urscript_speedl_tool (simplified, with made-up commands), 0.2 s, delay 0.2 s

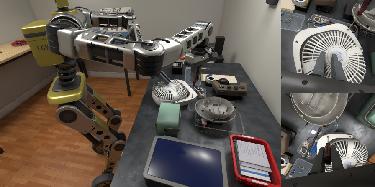R 217 367 621, -2 100 -1, -84 -2 -54, 14. L 105 427 714, 65 73 -19, -27 -1 -96, 16. Base. Camera 1271, -5 57 82, 100 8 0

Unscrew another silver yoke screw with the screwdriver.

right: speedl(in_tool([0.001, 0.002, 0.003, 0.00, -0.01, -1.51]), a=5)
right: rq_move(254)
left: speedl(in_tool([0.000, 0.000, 0.000, 0.00, 0.00, 0.00]), a=5)
left: rq_move(219)
set_base([0.000, 0.000, 0.00])
